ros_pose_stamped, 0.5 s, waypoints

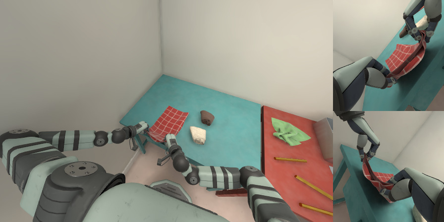R 377 114 871, 26 39 -88, 86 33 40, 0, tips 13 27 104, 17 38 104, 3 37 105, -11 38 103. L 400 237 873, 27 -17 -95, -88 35 -32, 0, tips 11 -29 105, 14 -41 105, 5 -39 106, -11 -38 102. Base. Head 18 52. Camera 125 25 1497, 58 19 -79, 31 -95 0
right_pose: {position: {x: 0.3773, y: 0.1139, z: 0.8709}, orientation: {x: 0.526, y: 0.815, z: 0.244, w: 0.003}}
right_gripper: {position: 0.0000}
right_thumb: {thumb_x: 0.0128, thumb_y: 0.0275, thumb_z: 0.1043}
right_index: {index_x: 0.0172, index_y: 0.0383, index_z: 0.1041}
right_middle: {middle_x: 0.0032, middle_y: 0.0375, middle_z: 0.1050}
right_ring: {ring_x: -0.0105, ring_y: 0.0385, ring_z: 0.1025}
left_pose: {position: {x: 0.4000, y: 0.2374, z: 0.8730}, orientation: {x: -0.549, y: 0.820, z: -0.149, w: 0.067}}
left_gripper: {position: 0.0000}
left_thumb: {thumb_x: 0.0115, thumb_y: -0.0289, thumb_z: 0.1052}
left_index: {index_x: 0.0145, index_y: -0.0410, index_z: 0.1049}
left_middle: {middle_x: 0.0048, middle_y: -0.0387, middle_z: 0.1059}
left_ring: {ring_x: -0.0107, ring_y: -0.0383, ring_z: 0.1023}
base: {forward: 0.0000, left: 0.0000, turn_left: 0.000}
head: {pan: 0.314, tilt: 0.909}

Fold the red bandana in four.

right_pose: {position: {x: 0.3793, y: 0.1137, z: 0.9073}, orientation: {x: 0.546, y: 0.806, z: 0.207, w: -0.097}}
right_thumb: {thumb_x: 0.0139, thumb_y: 0.0435, thumb_z: 0.0989}
right_index: {index_x: 0.0163, index_y: 0.0294, index_z: 0.1000}
right_middle: {middle_x: 0.0041, middle_y: 0.0335, middle_z: 0.1027}
right_ring: {ring_x: -0.0105, ring_y: 0.0384, ring_z: 0.1025}
left_pose: {position: {x: 0.4051, y: 0.2381, z: 0.9082}, orientation: {x: -0.555, y: 0.829, z: -0.070, w: 0.001}}
left_thumb: {thumb_x: 0.0148, thumb_y: -0.0493, thumb_z: 0.0974}
left_index: {index_x: 0.0168, index_y: -0.0312, index_z: 0.1012}
left_middle: {middle_x: 0.0044, middle_y: -0.0330, middle_z: 0.1028}
left_ring: {ring_x: -0.0107, ring_y: -0.0384, ring_z: 0.1022}
